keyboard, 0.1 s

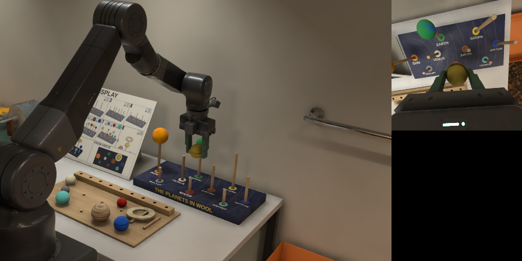R 44 559 1367, 5 100 7, 80 0 -60, 53. Base. Camera 731, 2 34 94, 100 -7 0

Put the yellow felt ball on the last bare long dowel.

> d21 r7 w6 e1 x1
